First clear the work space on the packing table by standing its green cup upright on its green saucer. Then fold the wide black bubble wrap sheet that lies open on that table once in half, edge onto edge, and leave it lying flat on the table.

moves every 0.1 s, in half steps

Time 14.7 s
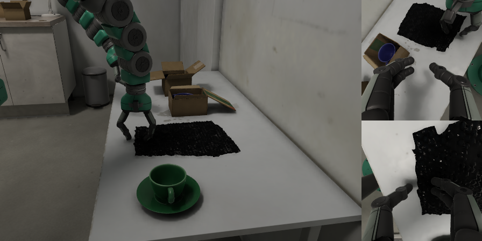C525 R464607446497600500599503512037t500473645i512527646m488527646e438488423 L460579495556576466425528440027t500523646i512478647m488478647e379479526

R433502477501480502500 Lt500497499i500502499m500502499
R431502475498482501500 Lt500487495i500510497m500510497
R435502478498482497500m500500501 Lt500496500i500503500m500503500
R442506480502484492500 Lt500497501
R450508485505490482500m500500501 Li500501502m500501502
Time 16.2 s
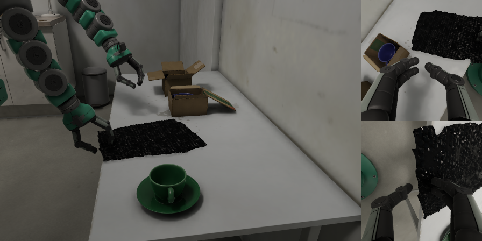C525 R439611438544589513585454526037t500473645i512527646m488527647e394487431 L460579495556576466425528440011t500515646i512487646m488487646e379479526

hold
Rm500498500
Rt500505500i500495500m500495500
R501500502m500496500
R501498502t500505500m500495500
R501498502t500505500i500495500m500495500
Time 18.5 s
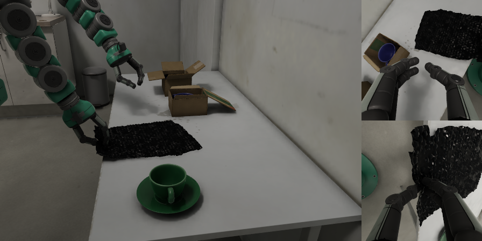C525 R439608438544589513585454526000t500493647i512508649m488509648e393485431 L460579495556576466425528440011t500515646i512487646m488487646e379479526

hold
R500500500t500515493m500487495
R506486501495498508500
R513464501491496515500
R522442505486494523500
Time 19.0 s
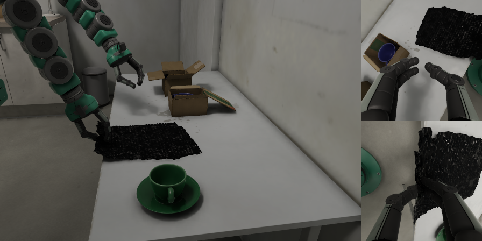C525 R440603439537592510588462530000t500493647i512507648m488509648e394480429 L460579495556576466425528440011t500515646i512487646m488487646e379479526

R528430503484494530500
R536424508483494533500
R543422510481494534500
R546426516481494534500
R548430519484496534500e597474484
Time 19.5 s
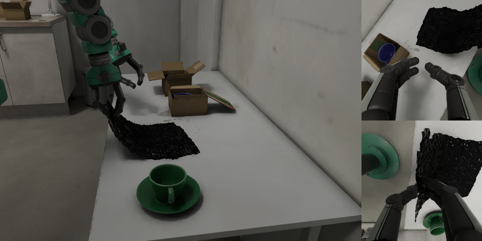C525 R450583441508600495592494538000t500493647i512507648m488508648e408466423 L460579495556576466425528440011t500515646i512487646m488487646e379479526

R556438521485496531500e615484482
R566450521487496528500e623502487
R572464522488496522500e614520495
R570478524490496518500e596534504
R583496513487496520500e598564515
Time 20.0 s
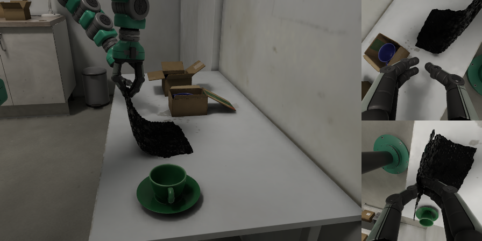C525 R462570450490599488589514543000t500493647i512507648m488508648e432463421 L460579495556576466426528440011t500515646i512487646m488487646e379479526

R609516506485500517500e605594522
R611530516492500510500e592602521
R587548527500498500500
R571566525506498494500 L500500500
R554580520508498490500
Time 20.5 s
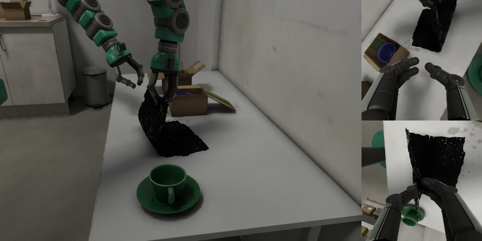C525 R487582454486598484588520543000t500493647i512507648m488508648e453487426 L460579495556576466426528439011t500515646i512487646m488487646e379479526

R539586515510498489500
R526580511511498491500
R517562508509500492500
R512536507507500493500
R504516502
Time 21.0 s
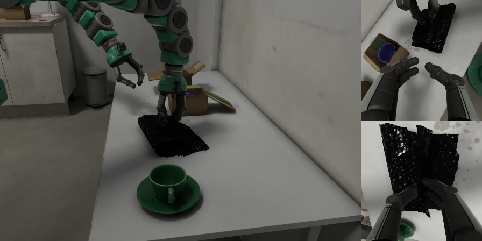C525 R492598456492599490589511544000t500493647i512507648m488508648e456498426 L460579495556576466425528440011t500515646i512487646m488487646e379479526

R501506502
hold
hold
R502502499502500499500 L502502496
R517510501505500497500 L510508482
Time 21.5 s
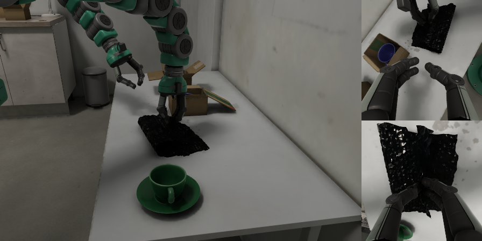C525 R493598457494599491589510545000t500493647i512507648m488508648e456498426 L460579494556576466425528440011t500515646i512487646m488487646e379479526

R531518504509502492500 L521514463
R541524504512504490500 L534520442
R545524507512504490500 L542526429500498500500
R540522507508502495500 L545530418
R532518508 L547534415
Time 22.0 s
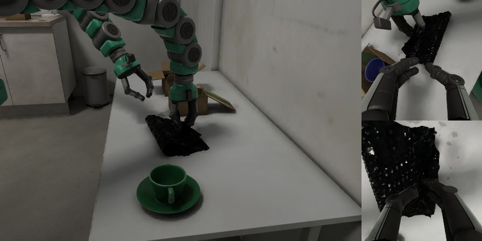C525 R504604459500600500590501543000t500493647i512507648m488508648e460504423 L471586477556576466426528439011t500515646i512487646m488487646e393484520

R518512505 L548534412
L545536416
L534544430
L521554448
L508556468
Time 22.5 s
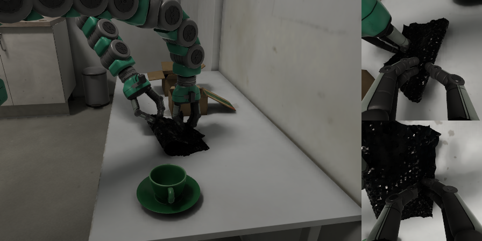C525 R505605459500600500590500543000t500493647i512507648m488508648e462507423 L480598458556576466425527439011t500515646i512487646m488487646e409495509

L500554481
L497542492
L496532498
L497518499
hold
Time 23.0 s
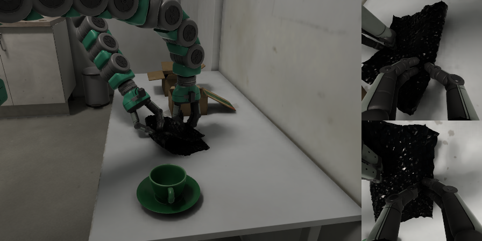C525 R505605459500600500590500543000t500493647i512507648m488508648e462507423 L479606457556576466426528439010t500514645i512487646m488486646e410506509

L500502500
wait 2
L499482496500498500500
L501464483500496500500
L510464457500496500500
L521478436500496500500
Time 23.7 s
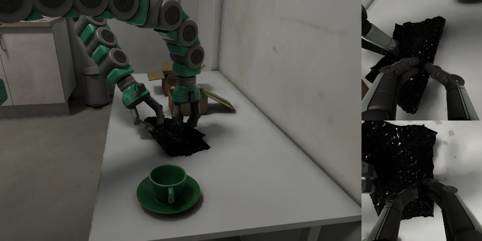C525 R505605459500600500590500543000t500493647i512507648m488508648e462507423 L480601452557576468427528437011t500515646i512487646m488486646e412500505

L521502441
L515524457
L506534477e521530481
L501530490
L498518497
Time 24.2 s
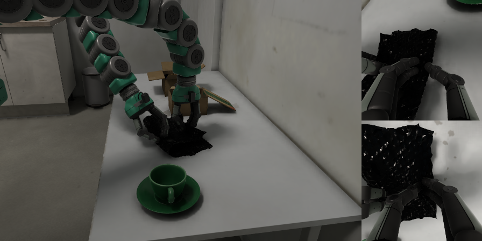C525 R505605459500600500590500543000t500493647i512507648m488508648e462507423 L484606442557576468428528437011t500515646i512487646m488486646e420505497

hold
hold
hold
Lm500501500
L502498499
L502482496
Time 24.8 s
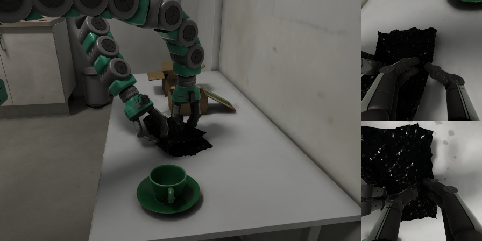C525 R505605459500600500590500543000t500493647i512507648m488508648e462507423 L484607442557576468428528437011t500514645i512487646m488486646e420505497

L506466487
L515464464e528456458
L523476444e539466439
L522502445e533498448
L514526460e523528466
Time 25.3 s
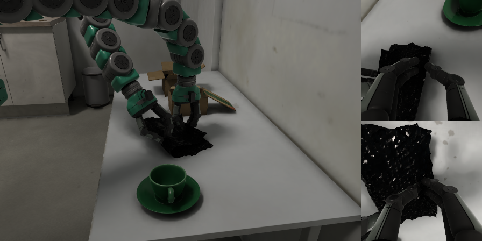C525 R505605459500600500590500543000t500493647i512507648m488508648e462507423 L488601432557576468428528437011t500515646i512487646m488487646e427498487

L507534478e512536485
L502530492e508530495
L499518498e503516498
Le500504500
hold
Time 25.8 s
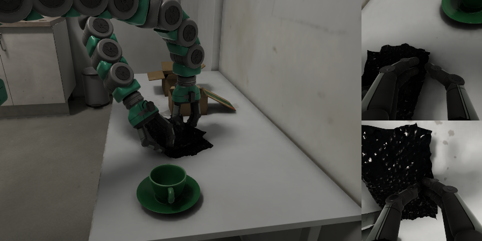C525 R505605459500600500590500543000t500493647i512507648m488508648e462507423 L489607429557576469428528437011t500515646i512487646m488486646e429504484

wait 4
L499498503
L494484513
L488470529
L482466552
L474472574
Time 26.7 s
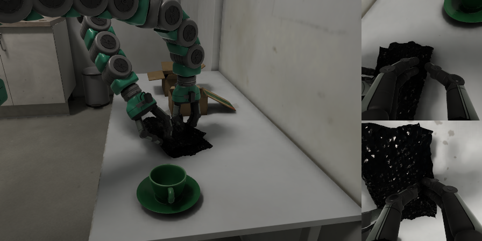C525 R505605459500600500590500543000t500493647i512507648m488508648e462507423 L487602434557576469428528436011t500515646i512487646m488487646e425499490

L466484591
L464494602
L465498604
L468502597
L475516578
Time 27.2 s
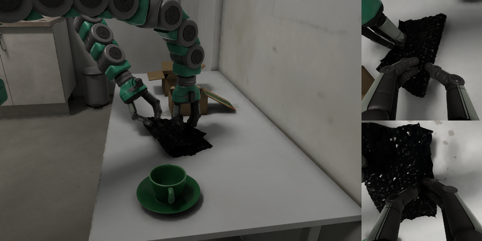C525 R505605459500600500590500543000t500493647i512507648m488508648e462507423 L478599459558576469428528436011t500515646i512487646m488487646e407498511

L478530555
L486534530
L492530513
L497520502
hold
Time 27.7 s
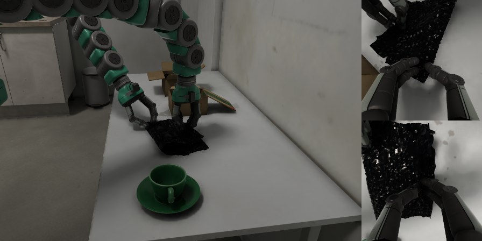C525 R505605459500600500590500543000t500493647i512507648m488508648e462507423 L473606470557576468428528437011t500515646i512487646m488487646e402505518

L500500500
hold
Rm500489495
R503500501t500502497i500500498m500500498
R507500503t500478500i500522500m500521500
R507500503t500467499i500537499m500534500
